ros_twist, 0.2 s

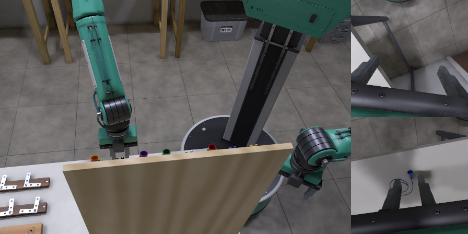R 576 -310 65, 8 5 -100, -56 83 0, 31. L 464 187 126, 0 0 -100, 0 100 0, 110. Base. Camera 1002 31 923, -59 -23 -77, -44 90 7

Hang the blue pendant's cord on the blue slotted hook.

right_twist: {linear: {x: 0.002, y: 0.003, z: -0.105}, angular: {x: -0.01, y: -0.02, z: 0.04}}
right_gripper: {position: 0.031}
left_twist: {linear: {x: 0.000, y: 0.000, z: 0.000}, angular: {x: 0.00, y: 0.00, z: 0.00}}
left_gripper: {position: 0.110}
cmd_vel: {linear: {x: 0.000, y: 0.000}, angular: {z: 0.00}}
